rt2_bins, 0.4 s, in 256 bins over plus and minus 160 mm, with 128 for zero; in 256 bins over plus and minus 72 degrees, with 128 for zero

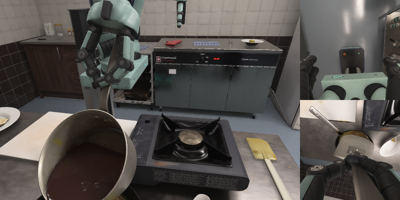R 322 -873 1204, -16 -44 -88, 99 -5 -15, 0, tips 0 -9 174, 15 0 167, -15 4 173. L 442 14 1237, 0 0 -100, 0 -100 0, 152, tips 0 92 177, 15 -91 178, -15 -91 178. Camera 508 -1233 1356, -19 87 -46, 98 20 -3

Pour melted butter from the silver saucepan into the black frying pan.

0 128 129 128 128 128 128 255 128 128 128 128 128 128 128 128 128 128 128 128 128 128 128 0 128 128 128 128 128 128 128 128 128
